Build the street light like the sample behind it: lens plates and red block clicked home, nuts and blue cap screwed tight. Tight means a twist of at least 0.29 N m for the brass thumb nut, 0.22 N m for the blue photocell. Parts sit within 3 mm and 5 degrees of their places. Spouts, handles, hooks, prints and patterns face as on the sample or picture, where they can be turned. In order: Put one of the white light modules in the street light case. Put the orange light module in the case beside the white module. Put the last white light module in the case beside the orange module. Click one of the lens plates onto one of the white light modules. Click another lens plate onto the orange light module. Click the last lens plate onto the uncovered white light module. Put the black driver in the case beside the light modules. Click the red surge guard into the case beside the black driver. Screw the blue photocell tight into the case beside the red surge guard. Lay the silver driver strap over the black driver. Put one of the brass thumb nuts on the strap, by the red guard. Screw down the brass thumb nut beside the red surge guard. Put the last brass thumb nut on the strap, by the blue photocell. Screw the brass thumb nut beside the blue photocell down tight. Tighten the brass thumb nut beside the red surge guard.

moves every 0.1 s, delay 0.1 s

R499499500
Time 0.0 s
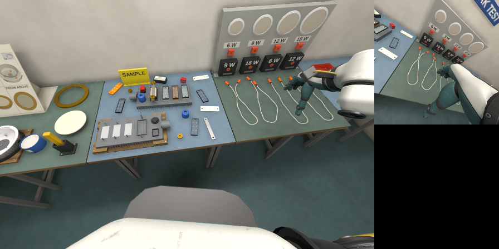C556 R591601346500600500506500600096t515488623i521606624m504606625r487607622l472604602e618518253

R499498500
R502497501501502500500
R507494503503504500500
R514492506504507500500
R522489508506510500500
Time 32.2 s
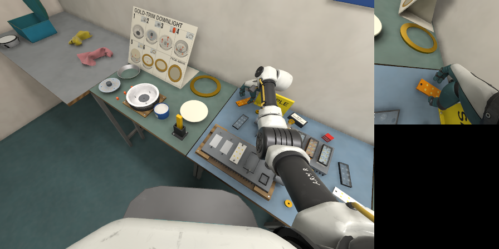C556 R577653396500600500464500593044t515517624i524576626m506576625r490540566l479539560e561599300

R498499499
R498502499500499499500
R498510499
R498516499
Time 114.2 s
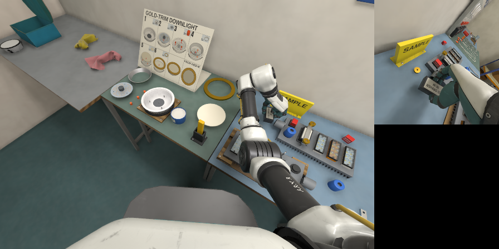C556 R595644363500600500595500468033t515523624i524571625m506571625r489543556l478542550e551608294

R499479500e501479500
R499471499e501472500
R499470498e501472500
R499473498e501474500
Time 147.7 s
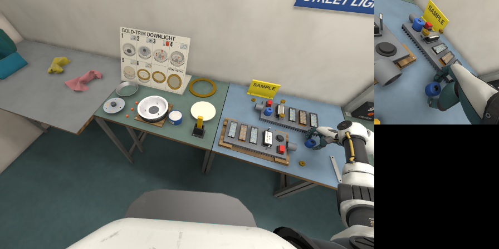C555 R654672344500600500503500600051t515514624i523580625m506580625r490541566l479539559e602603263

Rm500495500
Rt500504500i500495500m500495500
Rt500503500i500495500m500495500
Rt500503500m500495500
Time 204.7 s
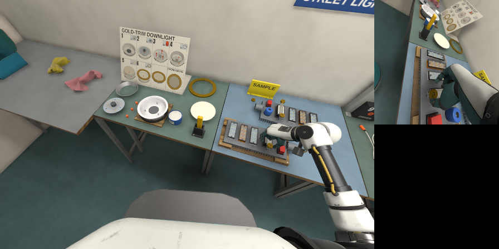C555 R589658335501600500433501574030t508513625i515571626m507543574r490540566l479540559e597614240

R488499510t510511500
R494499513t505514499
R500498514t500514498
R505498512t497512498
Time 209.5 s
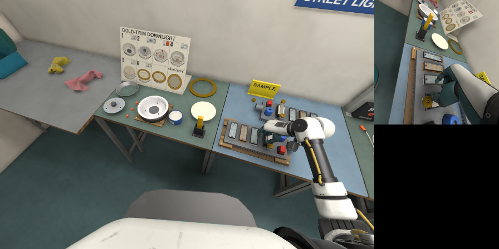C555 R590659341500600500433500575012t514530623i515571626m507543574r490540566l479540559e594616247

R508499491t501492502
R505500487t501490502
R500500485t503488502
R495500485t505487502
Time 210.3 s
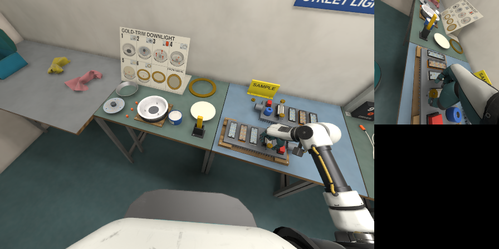C555 R590659335501600500433500574028t514514625i515571626m507543574r490540566l479540559e599613240

R488499508t505506500
R493499511t500507500
R498499512t497509499
R503499512t495507499
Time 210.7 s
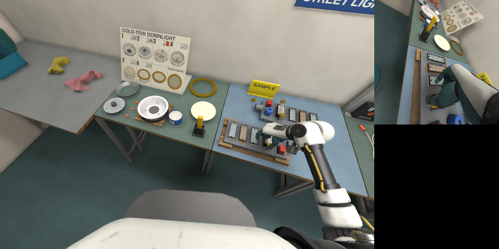C555 R586659338500600500433500575025t522518625i515571626m507543574r490540566l479540559e595617243

R508499510t493507499
R512499507t491503499
R513499502t489499500
R514500498t490496500
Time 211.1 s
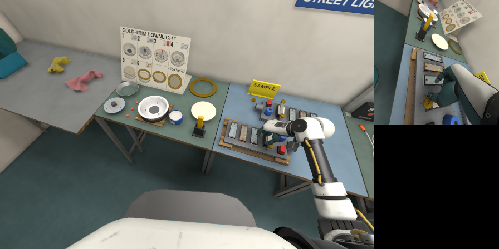C555 R589659341500600500434500575012t520530623i515571626m507543574r490540566l479540559e594617247

R513500498t492493501
R513500500t496491501
R510498495t501495501
R507498486t504498501
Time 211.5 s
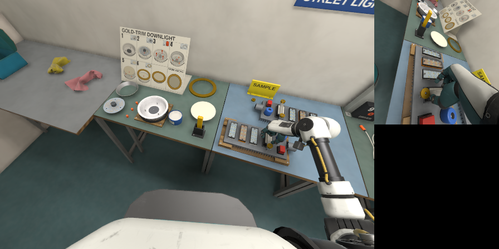C555 R594659341500600500433500575020t511523624i515571626m507543574r490540566l479540559e597614247

R500498478
R494499478
R493499485
hold
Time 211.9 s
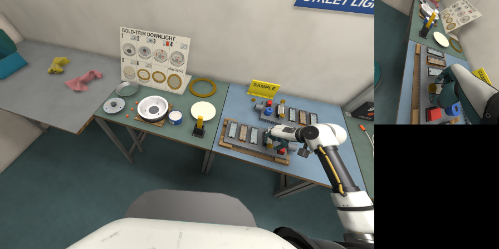C555 R594659334500600500433500575020t514522625i515571626m507543574r490540566l479540559e602610240

R498498500
hold
hold
hold
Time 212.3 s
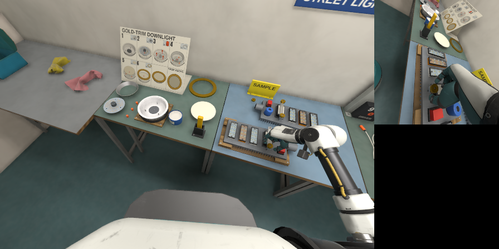C555 R594659333500600500433500575020t515522625i515571626m507543574r490540566l479540559e603610238

hold
R503488505503504500500
R508478513505509500500
R517474526510518500500
R524478537514526500500
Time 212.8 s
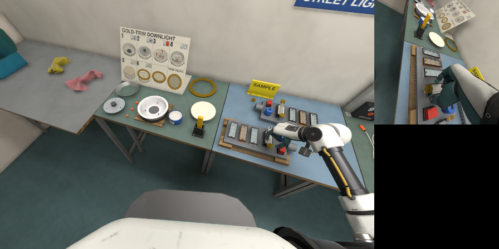C555 R596654336500600504439497579020t515522625i515571626m507543574r490540566l479540559e605608237

R528486544517531498500
R528493545517531496500
R523500539515527495500
R516504529511520495500
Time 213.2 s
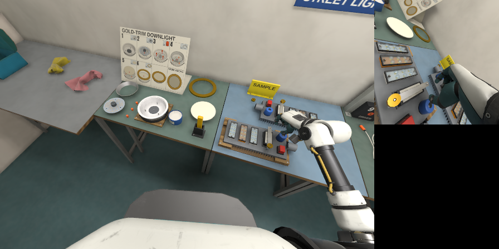C555 R607649354508597524474479594020t515522625i515571626m507543574r490540566l479540559e600612241

R509506518507513497500
R504506510504507498500
R501504504
R500501501501501499500
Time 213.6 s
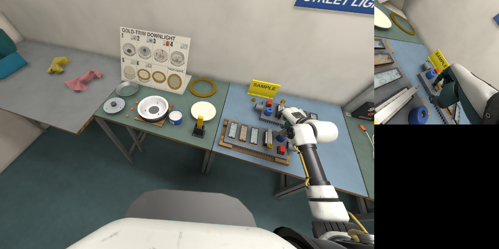C555 R611652360515594530488472595020t515522625i515571626m507543574r490540566l479540559e591619245

hold
hold
hold
B500498502
B499494507
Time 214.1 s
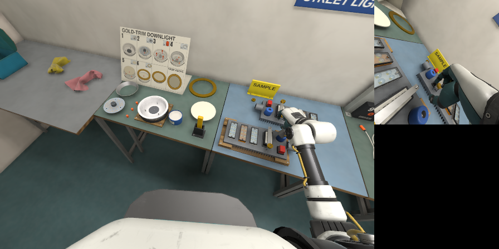C555 R612652361516594530488471595020t515522625i515571626m507543574r490540566l479540559e590620246

B499487515
B498480523
B498473531
B497467538
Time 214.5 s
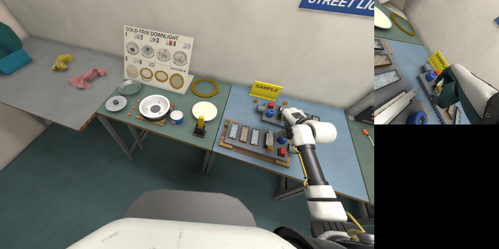C555 R613652361516594530488471595020t515522625i515571626m507543574r490540566l479540559e593619247

B497462543
B496457549
B497454552
B497452555
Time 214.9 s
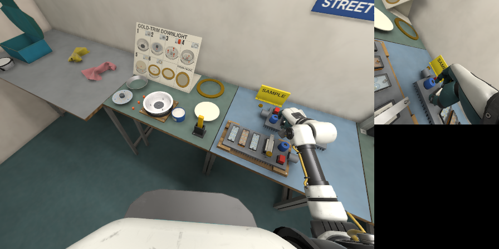C555 R612652361516594530488471595020t515522625i515571626m507543574r490540566l479540559e590620246

B497451556
B497452555
B497453553
B497455552
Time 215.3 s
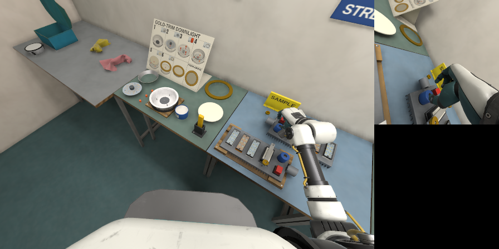C555 R612652361516594530488471595020t515522625i515571626m507543574r490540566l479540559e589620246

R498499500 B497459547
B497463543
B497469536
B498475529
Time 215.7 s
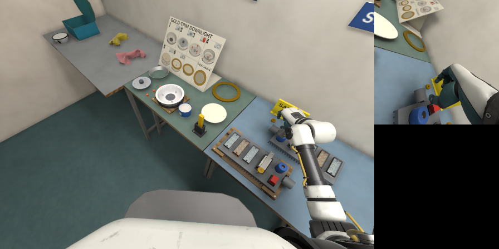C555 R611652361516594530488471595020t515522625i515571626m507543574r490540566l479540559e589620246

B498482521
B499489513
hold
hold
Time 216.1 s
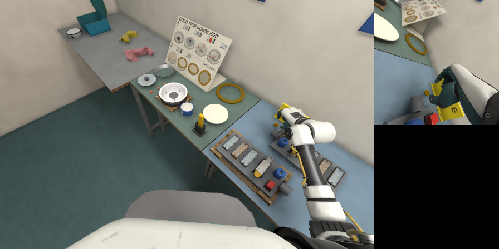C555 R611652361516594530488471595020t515522625i515571626m507543574r490540566l479540559e588620246

hold
hold
hold
R501499501499501500500
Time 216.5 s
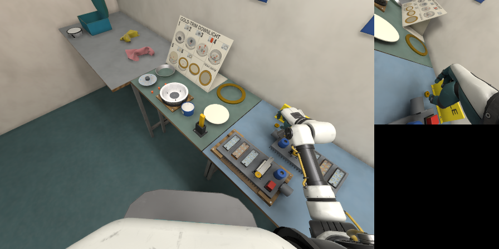C555 R611652361516594530488471595020t515522625i515571626m507543574r490540566l479540559e590620246

R505499506496504502500i500501500
R509500513492508505500
R515503519489512508500
R518508523487515509500
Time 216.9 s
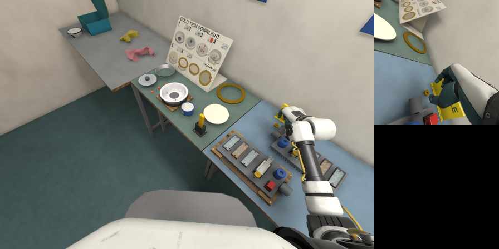C555 R613652363515596525494476597020t515522625i515572626m507543574r490540566l479540559e588620251

R519514523486515510500
R517520520488514509500
R512525514491510507500
R508526509494507505500
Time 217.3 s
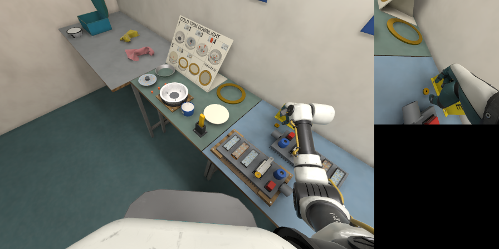C555 R621660371503600504517496598021t515522625i515572626m507543574r490540566l479540559e583614274

R504521504497504502500
R502514501
R499507499
hold
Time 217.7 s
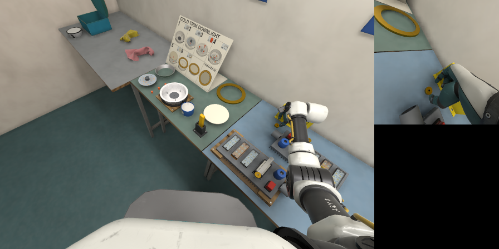C555 R623668373500600499522501598021t515522625i515572626m507543574r490540566l479540559e581612279

hold
hold
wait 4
R499497498
hold
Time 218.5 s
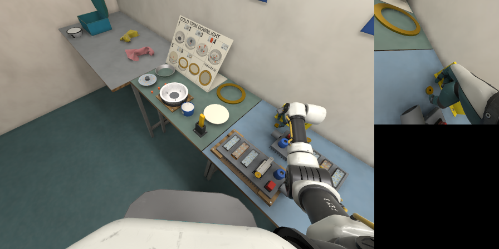C555 R623668373500600500521500598021t515522625i515572626m507543574r490540566l479540559e581612279

hold
hold
R499500499500500501500
R499503499
R499510499
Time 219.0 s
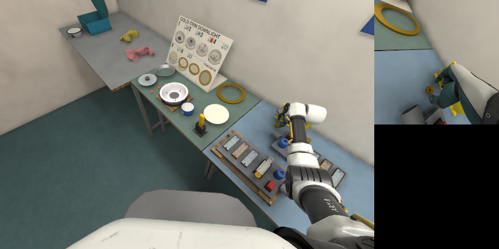C555 R623668373500600500521500598021t515522625i515572626m507543574r490540566l479540559e581612279

R499516499
R499514499
R499507499
hold
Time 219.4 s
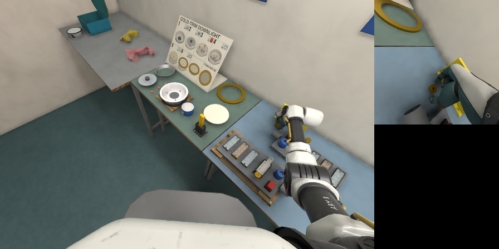C555 R623674373499600500521500598021t515522625i515572626m507543574r490540566l479540559e580611281

hold
hold
Rt501506500i500494500
hold
Rt500506500i499494500
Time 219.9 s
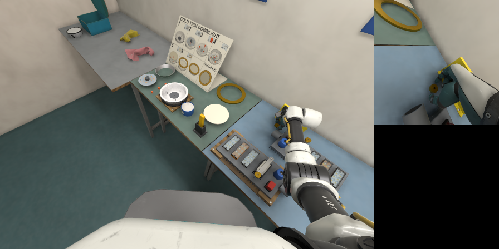C555 R623675373499600500521500598019t515523625i515571626m507543574r490540566l479540559e580611281

Rt500505500i500494500
Rt500505500i500494500
Rt500501499i500497499
Rt501506498i501493498m500500499r500500499
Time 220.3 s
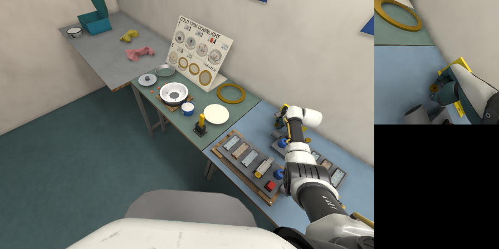C555 R623675373499600500521500598011t515529625i515565626m507543574r490540566l479540559e580611281

Rt501509497i502491497m500500497r500500497l500500497
Ri501492498
Rt501510498i501491498m500500497r500500497
Rt501509498m500500497r500500497l501501498
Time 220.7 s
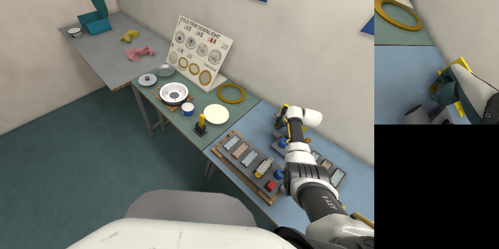C555 R623675373499600500521500598009t515529624i516564625m507543572r490540563l479540557e580611281

Rm500500497l501501498
Rm500500497r500500497l500501498
R499496499
R499487499m500500497r500501497l500500498
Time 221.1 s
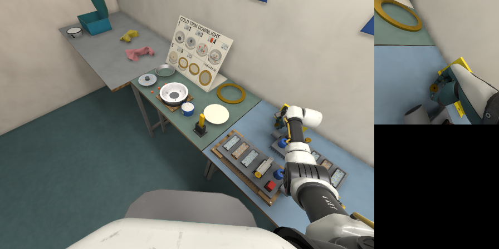C555 R623675373499600500521500598009t515529624i515564626m507544569r490540560l479541554e580611281

R499476498500498500500
R500464494500494500500m500500497r500501498l500501498
R501458490500490500500
R502457485500483500500m500501498r500501498
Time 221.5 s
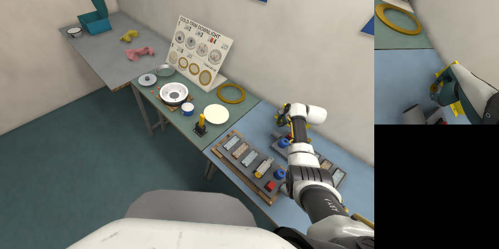C555 R623668372499600500519500598009t515529624i515564626m507544566r490541558l479541552e582612278

R503463482500477500500
R503473481500475500500
R502483483501477500500
R501491487500483500500
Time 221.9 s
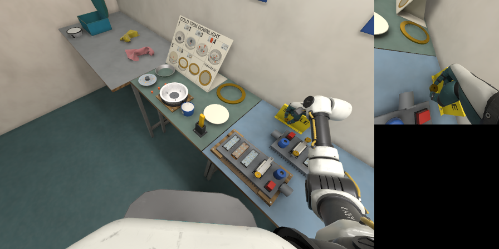C555 R624654366500600500492500600010t515529624i515564626m507545564r490542556l478542551e592609271

R500496491500489500500
R499497495
hold
hold
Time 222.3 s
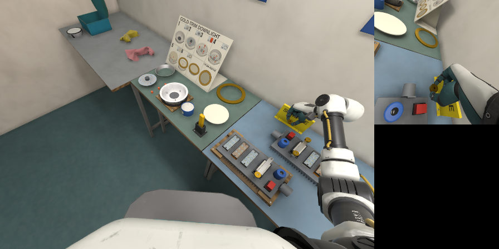C555 R625652363500600500475500597010t515529624i515564626m507545564r490542556l478542551e596607269

hold
hold
B496499503
B489497509
B480495516
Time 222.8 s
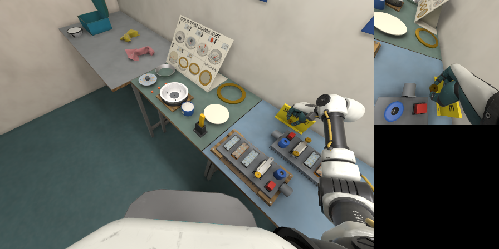C555 R625652362500600500475500597010t515529624i515564626m507545564r490542556l478542551e596607268

B472492523
B464490529
R499497498 B457487534
B451486539
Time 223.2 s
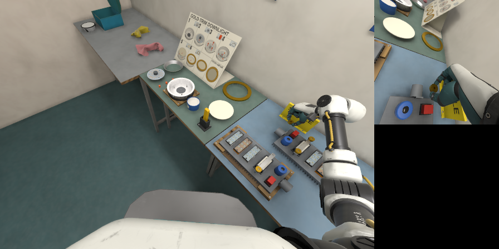C555 R625652361500600500475500597010t515529624i515564626m507545564r490542556l478542551e597607268

B447484543
B444483546
B441481549
B440481550
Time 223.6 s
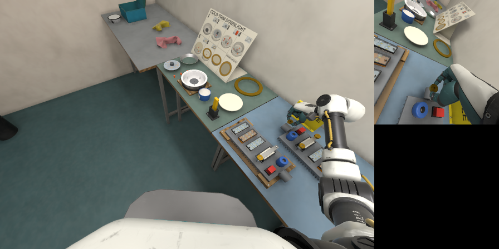C555 R625652362500600500475500597010t515529624i515564626m507545564r490542556l478542551e596607270

B438481550
B439481549
B442482547
B444483546
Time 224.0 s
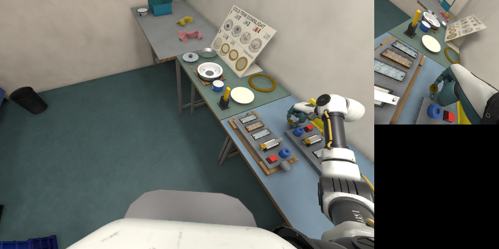C555 R625652363500600500475500597010t515529624i515564626m507545564r490542556l478542551e596607271

B450485542
B454486538
B461488532
B467491526
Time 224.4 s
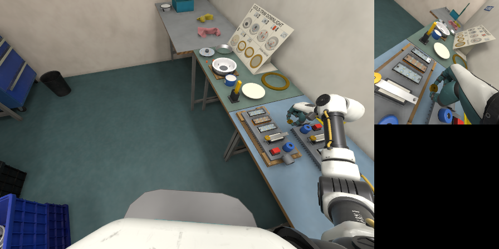C555 R625652363500600500475500597010t515529624i515564626m507545564r490542556l478542551e596607271

B474493521
B483495514
B492498507
hold
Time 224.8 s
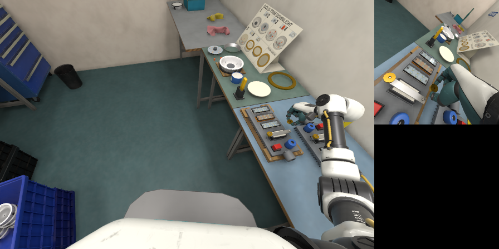C554 R624652363500600501475499597010t515529624i515564626m507545564r490542556l478542551e595607271

hold
hold
hold
hold
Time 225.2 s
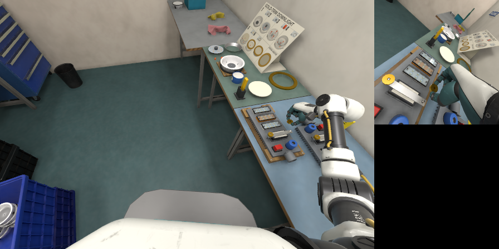C555 R625652362500600500475500597010t515529624i515564626m507545564r490542556l478542551e596607268

hold
hold
hold
R500498493500491500500
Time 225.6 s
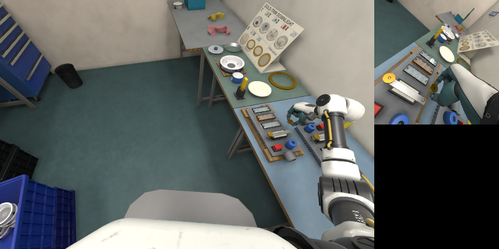C555 R625652363500600500475500597010t515529624i515564626m507545564r490542556l478542551e596607269

R501499487500481500500
R503500482500475500500
R502501482500475500500
R501501486500481500500
